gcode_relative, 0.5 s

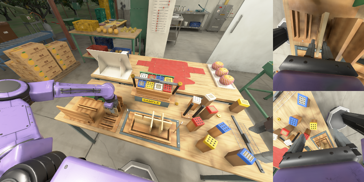R 307 -379 322, 0 1 -100, -94 35 0, 94. L 445 263 90, 0 0 -100, 100 -4 0, 25. Base. Head 13 47. Camera 128 18 676, 67 15 -73, 22 -98 0

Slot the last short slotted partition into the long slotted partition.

T2 G91 G1 X0.2 Y0.0 Z-7.1
